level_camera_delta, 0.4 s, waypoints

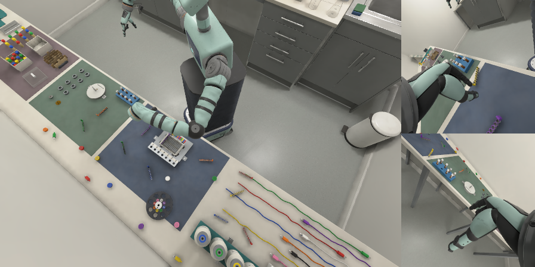R -482 820 1074, 0 100 0, -62 0 -79, 60, tips 13 -10 103, 13 89 103, 5 37 62. L -360 921 510, 1 100 0, 58 0 -82, 7, tips 13 -25 105, 13 -54 106, 5 -36 62. Base. Camera 1012, -2 92 38, 100 2 0

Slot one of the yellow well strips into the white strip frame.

R500500500500500500501t500499500i500500500m500500499 L462505526500551500501t500500500i500500499m500500500
